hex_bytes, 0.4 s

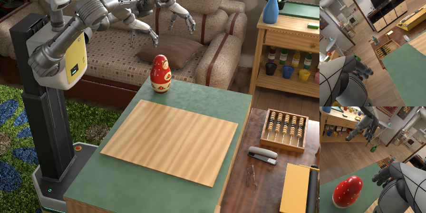R -89 982 1799, 0 100 0, 100 0 6, 103, tips 9 -8 133, 25 111 135, 6 110 135, -12 111 132. L 106 982 1946, 0 100 0, -96 0 29, 104, tips 9 10 133, 25 -112 135, 6 -113 135, -11 -113 131. Base. Camera 1297, 0 61 79, 100 1 0

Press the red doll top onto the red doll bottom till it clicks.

done
